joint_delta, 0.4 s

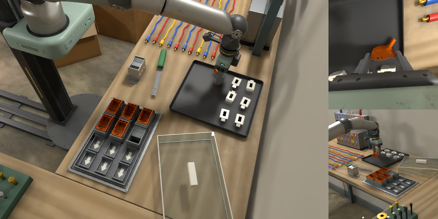R joints 9 73 39 46 -40 70 -153, 748 57 38, 0 0 -100, 12 99 0, 61. Torso joints 575. Base. Camera 774 -690 814, -19 54 -82, 94 35 2

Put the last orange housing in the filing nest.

R501489502501504509499496
